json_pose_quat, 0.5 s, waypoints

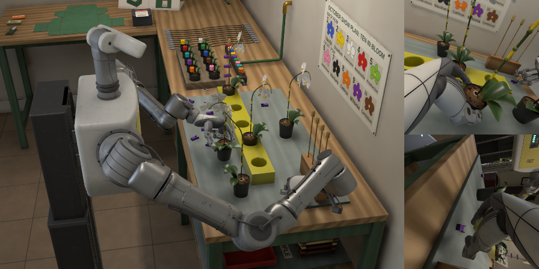R 638 -48 42, 14 69 -71, -98 21 0, 15, tips 16 29 122, 18 72 123, 7 47 81, -11 43 72. L 438 206 93, 23 -75 -62, -96 -29 0, 35, tips 13 -16 133, 17 -85 135, 7 -49 68, -11 -47 60. Base. Camera 125 -1339 1163, 12 83 -54, 99 -16 -2
{"right": {"position": [0.638, -0.048, 0.042], "rotation": [0.295, -0.581, 0.719, 0.241], "gripper": 0.015, "thumb": [0.016, 0.029, 0.122], "index": [0.018, 0.072, 0.123], "middle": [0.007, 0.047, 0.081], "ring": [-0.011, 0.043, 0.072]}, "left": {"position": [0.438, 0.206, 0.093], "rotation": [0.259, 0.724, -0.535, 0.351], "gripper": 0.035, "thumb": [0.013, -0.016, 0.133], "index": [0.017, -0.085, 0.135], "middle": [0.007, -0.049, 0.068], "ring": [-0.011, -0.047, 0.060]}, "base": [0.000, 0.000, 0.000]}

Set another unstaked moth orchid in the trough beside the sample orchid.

{"right": {"position": [0.637, -0.048, 0.042], "index": [0.017, 0.073, 0.124]}, "left": {"position": [0.465, 0.398, 0.127], "rotation": [0.157, 0.838, -0.325, 0.409], "gripper": 0.020, "thumb": [0.013, -0.024, 0.133], "index": [0.017, -0.079, 0.134], "middle": [0.007, -0.048, 0.068]}}
